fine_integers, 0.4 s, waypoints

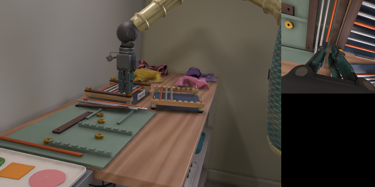R 751 -136 91, -1 0 -100, 12 -99 0, 13. Base. Camera 147 862 366, 46 -86 -24, -88 -48 5
75109,-13570,9146,-31357,-1843,113,1307,0,0,0

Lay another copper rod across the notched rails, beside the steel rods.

75765,-12758,7247,-31301,-2823,2,1307,4,1,5
